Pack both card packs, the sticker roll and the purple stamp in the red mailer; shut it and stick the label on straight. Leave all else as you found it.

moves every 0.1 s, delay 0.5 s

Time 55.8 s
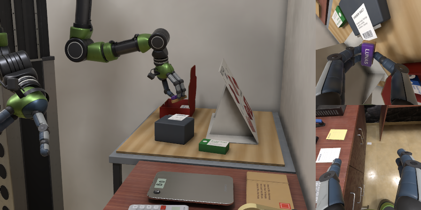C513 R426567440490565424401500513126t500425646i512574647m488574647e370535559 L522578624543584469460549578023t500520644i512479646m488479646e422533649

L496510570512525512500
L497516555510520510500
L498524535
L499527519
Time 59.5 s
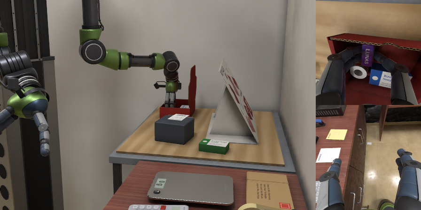C513 R426567440490564424401500513126t500425646i512574647m488574647e370535559 L519607676496599483524517596023t500520645i512480646m488480646e435535644

Lt500503500i500497500m500497500
Lt500503500i500497500m500496500
hold
Lt500502500i500498500
Lt500502500i500498500
L499496501m500499500
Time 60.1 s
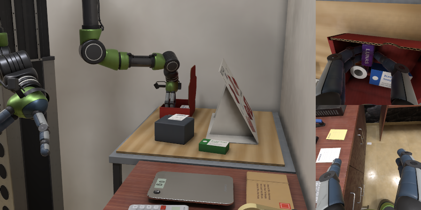C513 R426567440490564424401500513126t500425646i512574647m488574647e370535559 L519607676496599483524517595026t500522645i512479646m488479646e435535644

L499489501
L499483501t500501500
L499478500
L499480500
L499486500
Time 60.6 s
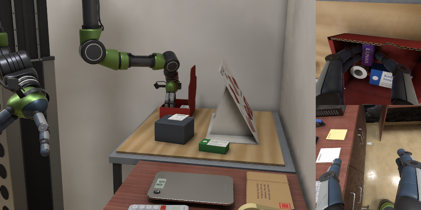C513 R426567440490564424401500513126t500425646i512574647m488574647e370535559 L519607676496599483524517595033t500525645i512475646m488475646e435535644

hold
hold
hold
hold
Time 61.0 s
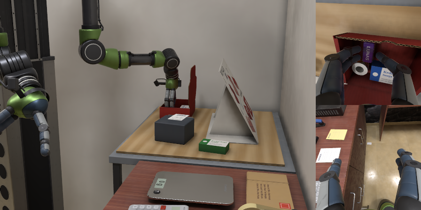C513 R426567440490564424401500513126t500425646i512574647m488574647e370535559 L519603676496599483524517596035t500527645i512475646m488474646e435535643

L501499507500500501500t500492500i500508500m500508500
L503500514499500502500t500489500i500512500m500511500
L504500520499500503500t500489500i500512500m500511500
L505500523499500504500t500499500i500501500m500501500
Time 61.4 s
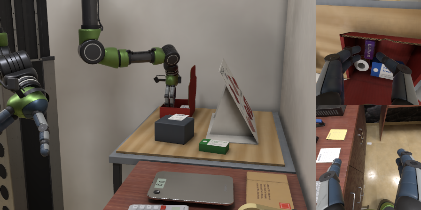C513 R426567440490564424401500513126t500425646i512574647m488574647e370535559 L518600676496599483524517595035t500527645i512475646m488474646e434535643

L505501523499500505500t500494498i500505499m500505499
L505502523499500504500t500498500i500501500m500502500
L504508519499500504500t500494498i500506498m500505498
L503514515t500490496i500509497m500508497
L501519508t500501500i500499500m500499500
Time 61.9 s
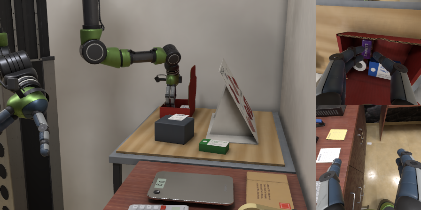C513 R426567440490564424401500513126t500425646i512574647m488574647e370535559 L519600679494598483524518595017t500517645i512484647m488483646e437535644

L499521501t500498500i500502500m500502500
L497516491t500503503i500498502m500498502
L495510483t500500501i500501500m500500501
L494504478t500494497i500506498m500505498
